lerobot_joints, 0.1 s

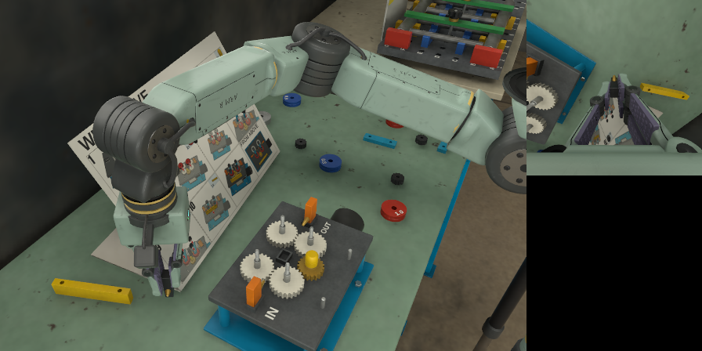R joints -5 105 -85 81 -76 97 -36, 622 420 935, 1 1 -100, 84 54 1, 11. Torso joints 612. Base. Camera 299 707 1467, 38 -66 -65, -87 -49 0
{"j1.pos": -4.9, "j2.pos": 105.1, "j3.pos": -85.0, "j4.pos": 80.8, "j5.pos": -76.4, "j6.pos": 96.7, "j7.pos": -35.7, "grip.pos": 9, "t1.pos": 612.1, "forward.pos": 0.0, "left.pos": 0.0, "turn_left.pos": 0.0}

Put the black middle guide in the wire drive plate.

{"j1.pos": 1.5, "j2.pos": 108.3, "j3.pos": -80.6, "j4.pos": 90.5, "j5.pos": -71.1, "j6.pos": 98.5, "j7.pos": -23.9, "grip.pos": 0, "t1.pos": 612.1, "forward.pos": -0.2, "left.pos": -0.1, "turn_left.pos": 0.0}
